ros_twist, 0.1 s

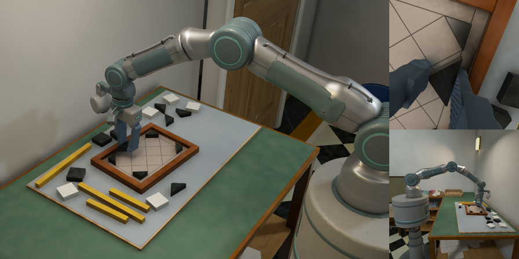R 751 79 55, 1 0 -100, 100 -7 1, 28. Base. Camera -73 1024 972, 43 -71 -56, -83 -55 6

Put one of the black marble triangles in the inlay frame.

twist: {linear: {x: 0.001, y: -0.002, z: -0.044}, angular: {x: 0.00, y: 0.00, z: 0.00}}
gripper: {position: 0.027}
cmd_vel: {linear: {x: 0.000, y: 0.000}, angular: {z: 0.00}}
